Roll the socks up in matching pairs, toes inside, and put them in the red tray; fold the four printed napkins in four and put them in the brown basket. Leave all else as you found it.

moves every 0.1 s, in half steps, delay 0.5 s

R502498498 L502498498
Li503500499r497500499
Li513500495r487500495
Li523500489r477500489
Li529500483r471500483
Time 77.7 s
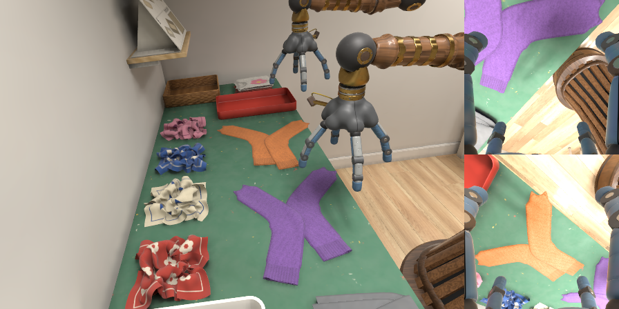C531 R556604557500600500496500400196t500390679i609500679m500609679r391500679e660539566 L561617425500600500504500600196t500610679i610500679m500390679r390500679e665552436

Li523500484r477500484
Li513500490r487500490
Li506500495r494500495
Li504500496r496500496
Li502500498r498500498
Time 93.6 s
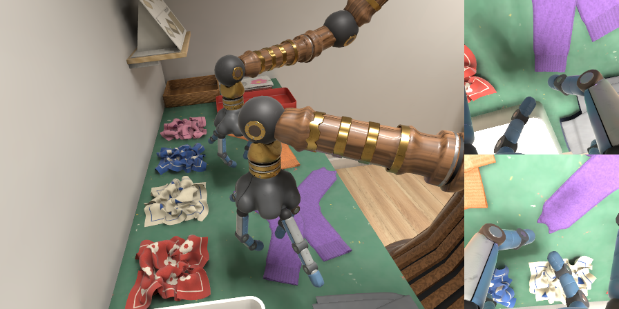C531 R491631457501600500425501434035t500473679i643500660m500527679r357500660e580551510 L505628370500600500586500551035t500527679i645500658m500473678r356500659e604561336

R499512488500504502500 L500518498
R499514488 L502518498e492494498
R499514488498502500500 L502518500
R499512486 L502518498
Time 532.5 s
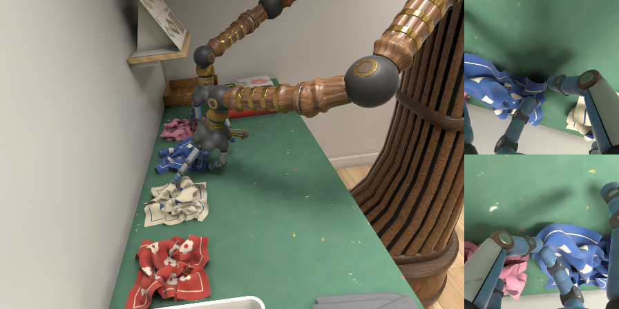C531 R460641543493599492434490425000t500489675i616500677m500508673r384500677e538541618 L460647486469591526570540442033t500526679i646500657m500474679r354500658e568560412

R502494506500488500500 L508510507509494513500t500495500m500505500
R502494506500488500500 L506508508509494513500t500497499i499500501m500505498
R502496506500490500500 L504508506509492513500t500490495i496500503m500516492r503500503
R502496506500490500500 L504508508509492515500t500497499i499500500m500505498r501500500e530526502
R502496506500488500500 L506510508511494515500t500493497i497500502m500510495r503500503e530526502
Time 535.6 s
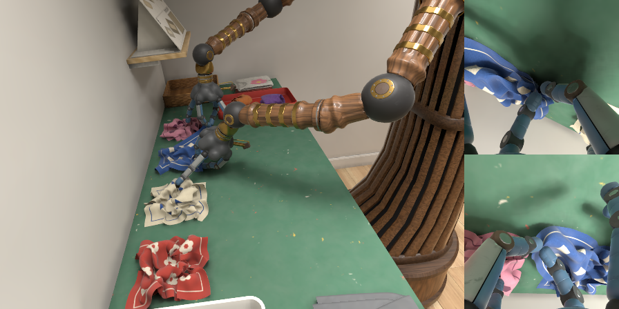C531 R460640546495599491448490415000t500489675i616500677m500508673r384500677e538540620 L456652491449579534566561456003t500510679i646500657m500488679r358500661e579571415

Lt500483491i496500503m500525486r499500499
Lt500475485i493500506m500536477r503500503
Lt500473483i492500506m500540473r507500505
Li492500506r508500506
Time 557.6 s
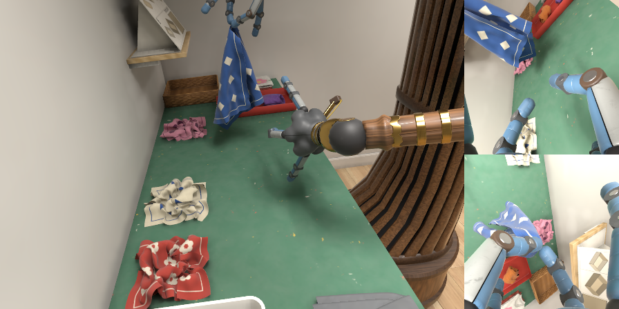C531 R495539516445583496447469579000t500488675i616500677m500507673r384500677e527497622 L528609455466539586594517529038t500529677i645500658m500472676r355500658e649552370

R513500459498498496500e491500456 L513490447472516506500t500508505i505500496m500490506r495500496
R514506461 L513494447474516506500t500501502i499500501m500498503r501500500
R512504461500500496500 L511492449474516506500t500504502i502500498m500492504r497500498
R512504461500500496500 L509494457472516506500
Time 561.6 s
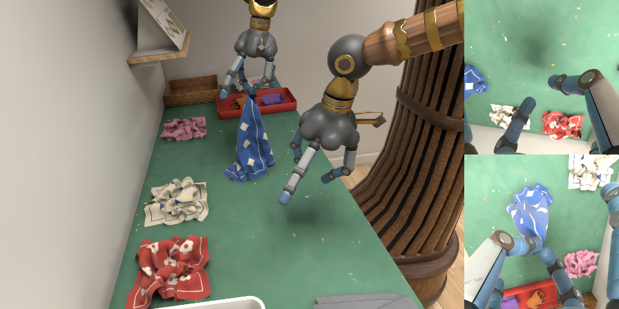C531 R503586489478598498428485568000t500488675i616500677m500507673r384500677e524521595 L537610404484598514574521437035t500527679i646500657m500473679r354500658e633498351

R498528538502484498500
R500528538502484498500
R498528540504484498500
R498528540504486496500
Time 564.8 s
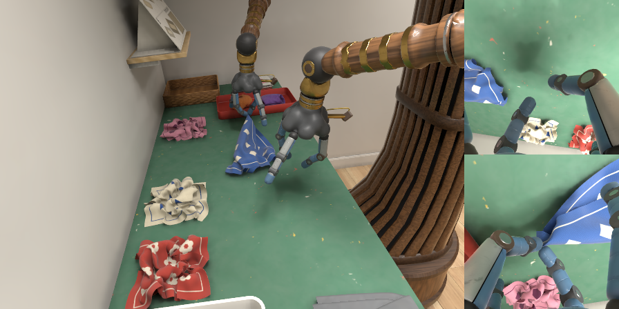C531 R500636554493600499420494440000t500488675i616500677m500507673r384500677e542522643 L532623441484598513575521437035t500527679i646500657m500473679r354500658e609519359

hold
hold
hold
R500498500
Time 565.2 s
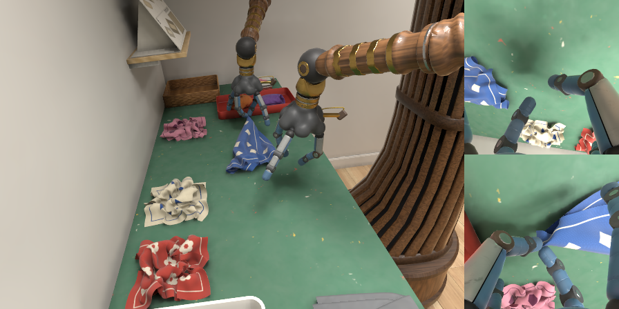C531 R500640559493600500428495431000t500488675i616500677m500507673r384500677e543521644 L531625446484598513575521437035t500527679i646500657m500473679r354500658e606522361

hold
hold
hold
hold
hold
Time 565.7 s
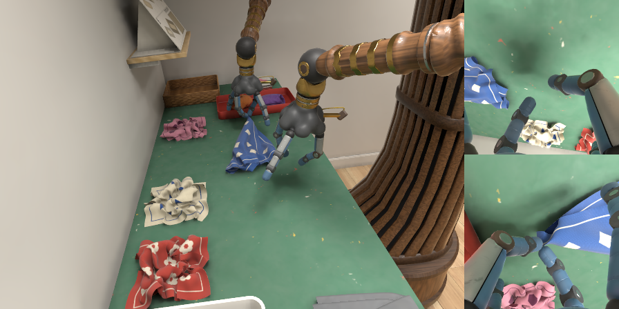C531 R500640559493600500427495431000t500488675i616500677m500507673r384500677e543521644 L531625446484598513575521437035t500527679i646500657m500473679r354500658e606522361

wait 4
R502500500500498500500
hold
R502498502
hold
hold
hold
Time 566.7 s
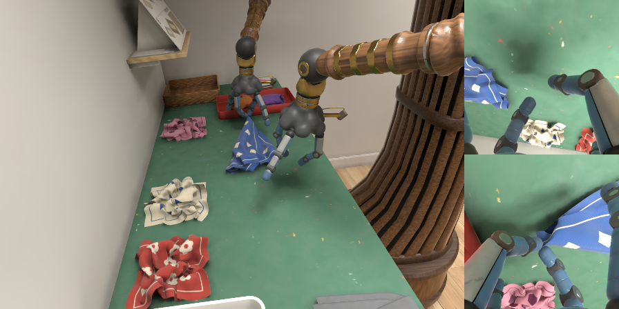C531 R500640559493600500428495431000t500488675i616500677m500507673r384500677e543521644 L531625446484598513575521437035t500527679i646500657m500473679r354500658e606522361

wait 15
L491510525502502502500
L483522549502504504500
L481526557502504504500
L482524557502504504500
L481524557504504504500
L481524555504504506500e464532530
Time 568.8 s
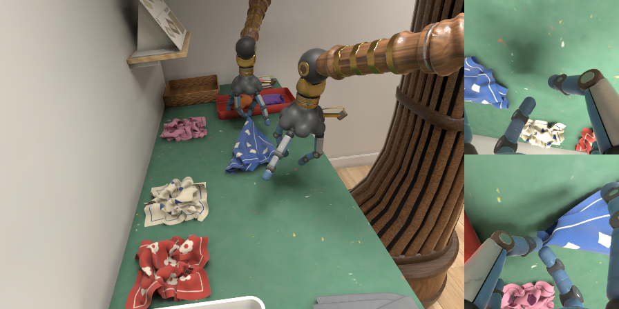C531 R500639559493600500428495431000t500488675i616500677m500507673r384500677e543521644 L530626448484598514574522436035t500527679i646500657m500473679r354500658e605523362

L481524555504504506500
L481526555504504506500
L481526555504504506500
L481524555
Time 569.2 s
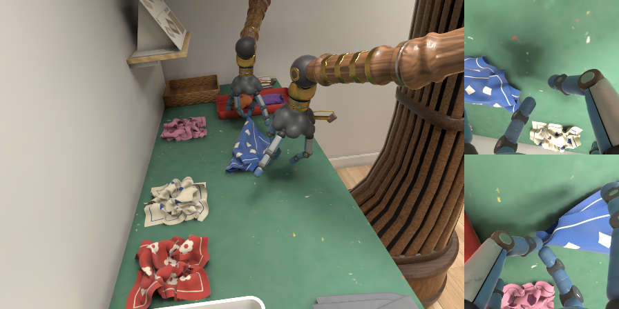C531 R500640559493600500428495431000t500488675i616500677m500507673r384500677e543521644 L526632461482597517571525434035t500527679i646500657m500473679r354500658e597532368

L481524555502504504500
L481524555504504506500
L481524555504504506500
L483522551504504506500e472526538
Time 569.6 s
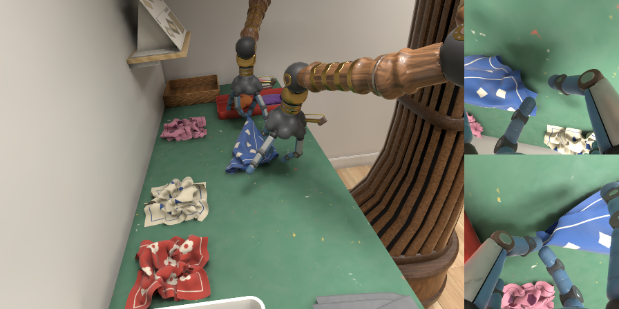C531 R500639559493600500428495431000t500488675i616500677m500507673r384500677e543521644 L521638473479596521568529433035t500527679i646500657m500473679r354500658e591540375

L490514531
L499504510
hold
hold
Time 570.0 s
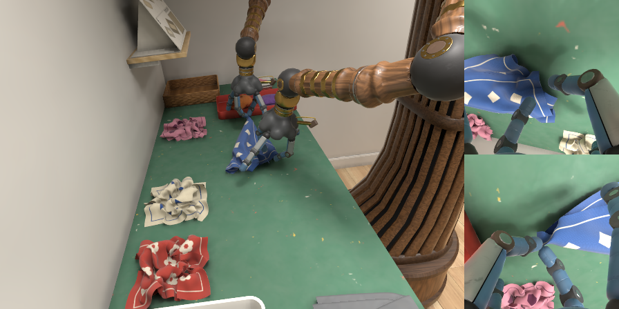C531 R500639559493600500428495431000t500488675i616500677m500507673r384500677e543521644 L517644485478595524566532432035t500527679i646500657m500473679r354500658e585547383

hold
hold
hold
L502498498
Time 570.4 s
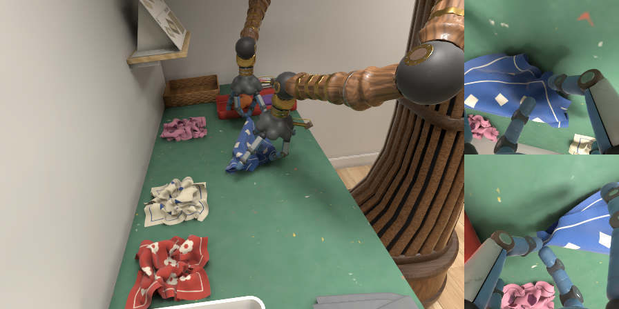C531 R500640559493600500428495431000t500488675i616500677m500507673r384500677e543521644 L515646489477594525564534432035t500527679i646500657m500473679r354500658e583549386

hold
L502498500
hold
hold
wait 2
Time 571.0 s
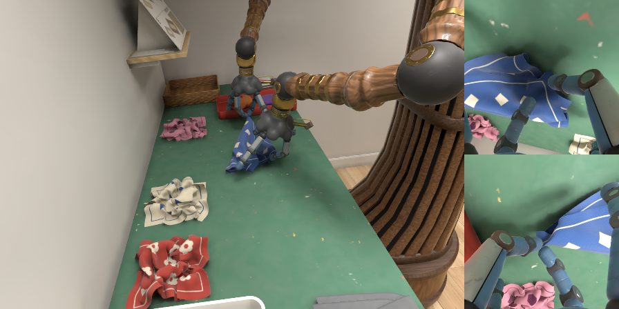C531 R500640559493600500428495431000t500488675i616500677m500507673r384500677e543521644 L515646489476594525564534432035t500527679i646500657m500473679r354500658e583549386

hold
hold
hold
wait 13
L502500500
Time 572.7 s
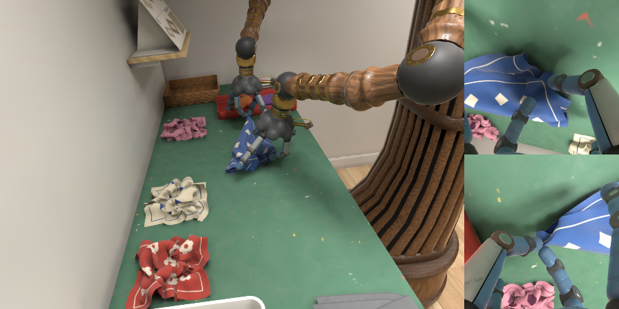C531 R500639559493600500428495431000t500488675i616500677m500507673r384500677e543521644 L515646489476594525564534432035t500527679i646500657m500473679r354500658e583549386

L498508504504500504500
L496516506509500509500
L497520508511500511500
L497518508511500511500
L498514506508500507500
L500508502
L500504502
L500504502
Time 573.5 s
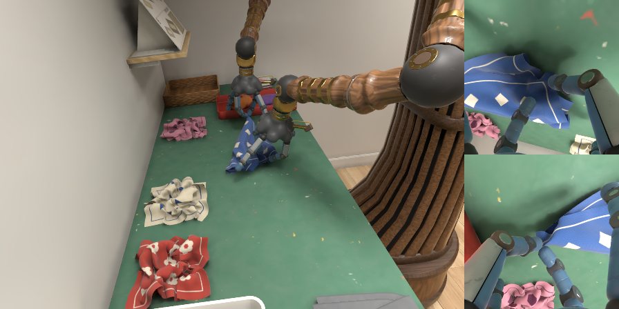C531 R500640559493600500428495431000t500488675i616500677m500507673r384500677e543521644 L514648490473592529563540433035t500527679i646500657m500473679r354500658e587552386

L500504502
L500504502
L500504502
L500504502
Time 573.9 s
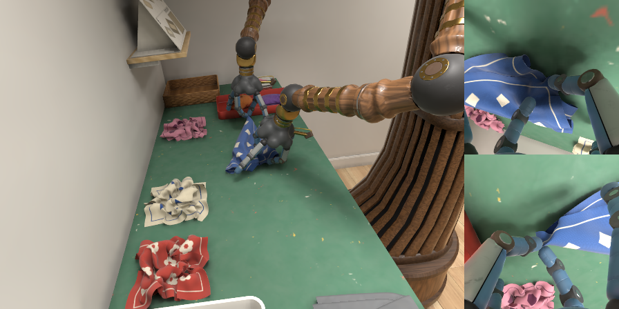C531 R500639559493600500428495431000t500488675i616500677m500507673r384500677e543521644 L513651491469589533561545435035t500527679i646500657m500473679r354500658e590555386

hold
L500502502
Lt500502501
Lt500502502
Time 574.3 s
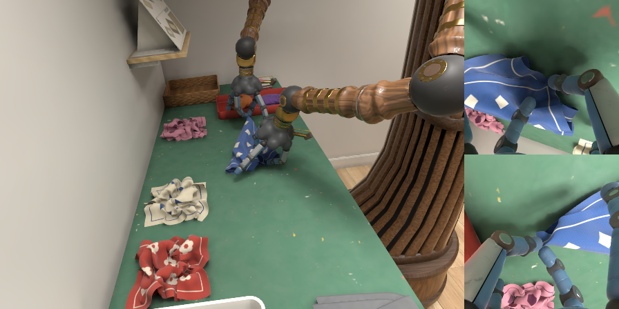C531 R500639559493600500428495431000t500488675i616500677m500507673r384500677e543521644 L513652492469589533561545435035t500527678i646500657m500473679r354500658e590556387

Lt500503502
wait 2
R502500496 L504502498498500500500t500504502
R505500492 L508502494498500498500
R507500490 L511504491498500496500
R507500488 L515502487496500496500t500505502
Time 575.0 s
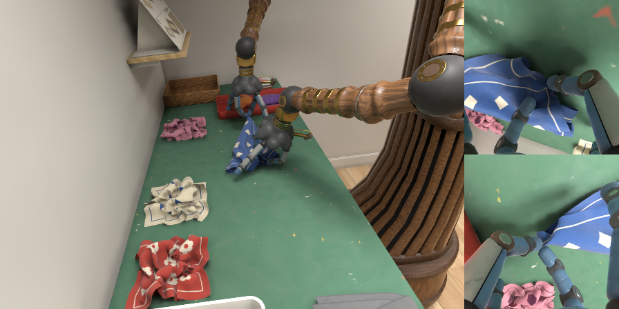C531 R500639559493600500428495431000t500488675i616500677m500507673r384500677e543521644 L513652492469589533561545435034t500526678i646500657m500473679r354500658e590556387

R505500488 L515502487
R505500488 L513502489498500496500t500507503
R507502488 L513502487496500496500
R507502488 L515502487496500496500t500508503
R507502488 L515502487496500496500
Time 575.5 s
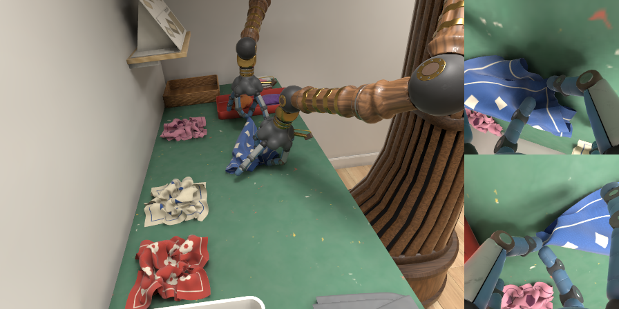C531 R501640557493600500428495431000t500488675i616500677m500507673r384500677e542522643 L514653491471590531562543434032t500525678i646500657m500473679r354500658e590555386

R507500488 L513504487496500496500t500508503
R505500492e493500488 L509506489491500491500t500508503
R504500496 L506506496485500485500
R502500498 L502508500481500483500t500509503
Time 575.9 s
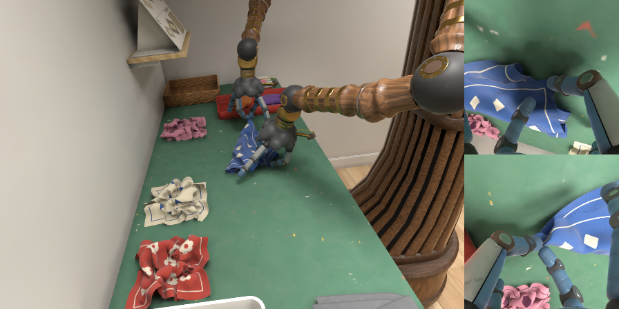C531 R502640554493600500428495431000t500488675i616500677m500507673r384500677e541523641 L516653488472592529563540433033t500525678i646500657m500473679r354500658e590553385

R502498498 L500508500479500481500
R502498496 L502508500481500481500t500511504
R504498496 L502508500481500481500t500511505
R506498496 L504510498481498481500t500511505
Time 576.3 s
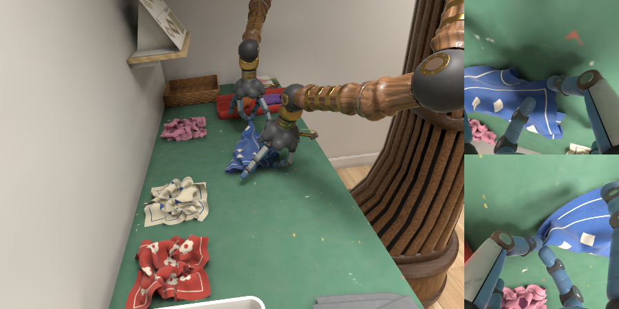C531 R503641552493600500428495431000t500488675i616500677m500507673r384500677e540523639 L518653486477594525564534431033t500525678i646500657m500473679r354500658e585551386

R504498496 L504510498481500483500t500512505
L504508500485500489500
L504506498494500494500t500513505e479494519
L506506496t500512505
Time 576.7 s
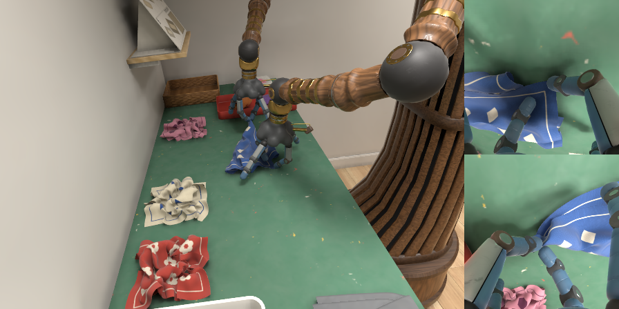C531 R503641552493600500428495431000t500488675i616500677m500507673r384500677e540524639 L518654486490599511568515428033t500525677i646500657m500473679r354500658e573548394

hold
hold
hold
Lm501499501
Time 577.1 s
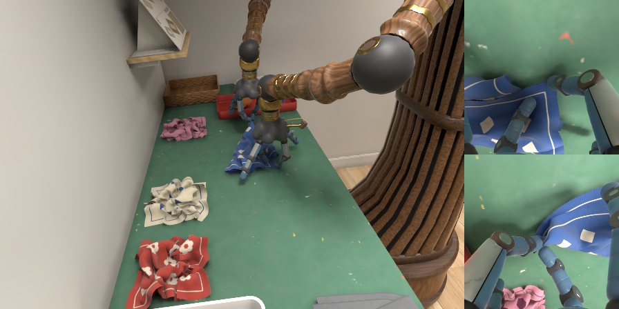C531 R503641551493600500428495431000t500488675i616500677m500507673r384500677e540524639 L518655486499600500569500427034t500527678i646500657m500473678r354500658e566546401

hold
hold
hold
hold
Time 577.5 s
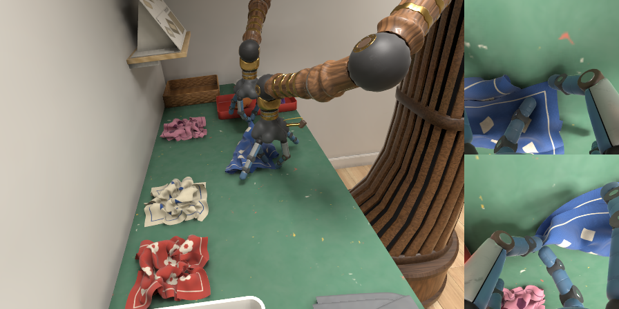C531 R503641551493600500428495431000t500488676i616500677m500507673r384500677e540524639 L518655486500600500568500427035t500528679i646500657m500473678r354500658e565546401

Lt500510504
hold
Lm501498501
Lt500509504
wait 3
Lt500509503
hold
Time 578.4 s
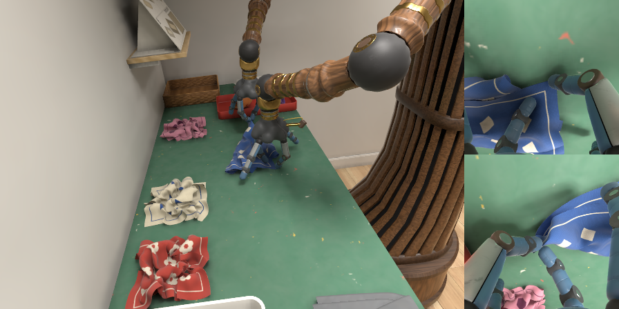C531 R503641551493600500428495431000t500488676i616500677m500507673r384500677e540524639 L518655486500600500568500427035t500528679i646500657m500473679r354500658e565546401

Lm502498501
Lt500508503
hold
Lt500507503
hold
hold
Lt500506503
Lm502498502
hold
hold
hold
Lt500505502
Lm502497501
hold
hold
Lt500505502
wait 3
Lt500504502
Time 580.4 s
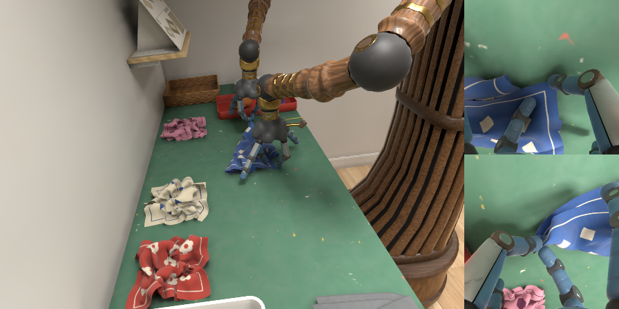C531 R503641551493600500428495431000t500488676i616500677m500507673r384500677e540524639 L518655486500600500569501427035t500527679i646500657m500473679r354500658e566546401

Lm502498501
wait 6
Lt500504501
Lt500503501m502499501
L502510500t500496500m500505500
L500512504
L496514506t500501500m500505500
L493516508t500501499m500505500
L493516510m500505500
L493516508t500499500m500504501
L494516506t500498500m500503501
Lt500497499m500504501
L498516504m500504501
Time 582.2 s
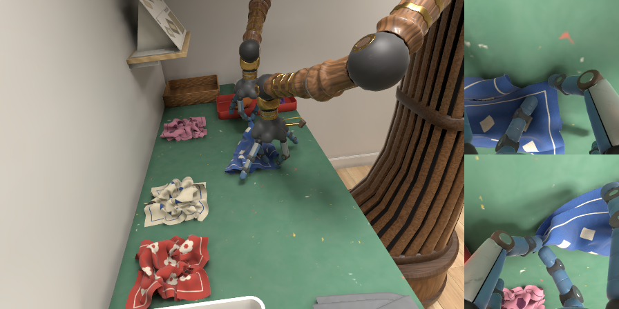C531 R503641551493600500428495431000t500488676i616500677m500507673r384500677e540524638 L518655487501600499569499427032t500530679i646500657m500479678r354500658e564546402

Lm500504500
Lt500491497i499500501m500505497r501500501
Lt500482493i495500505m500515491r506500505
Lt500476489i492500506m500523483r507500506
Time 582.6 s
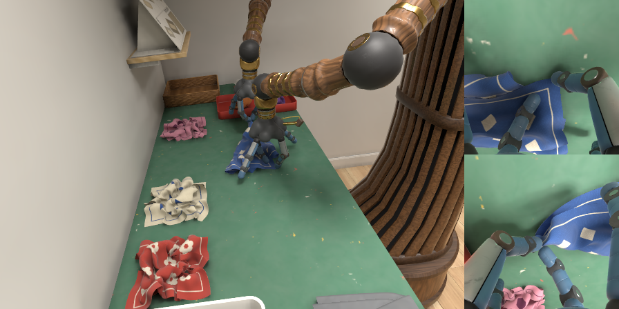C531 R503641551493600500428495431000t500488676i616500677m500507673r384500677e540524638 L517655488502600498569498427031t500535680i646500657m500484679r354500658e563546404

Lt500476489i492500506m500521485r508500506
Lt500486493i492500506m500512491r508500506
Lt500493497i492500506m500508495r508500506
Lt500506506i509500493m500487512r491500493
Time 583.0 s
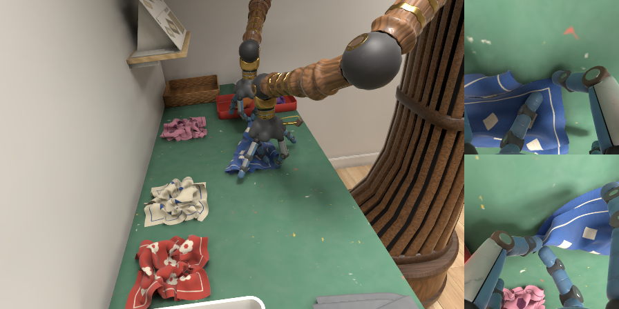C531 R503641551493600500428495431000t500488676i616500677m500507673r384500677e540524638 L517655488502600498569497427022t500533679i645500658m500492675r356500659e563546405

Lt500504505
Lm500489510
Lm500498506
Lm500499505
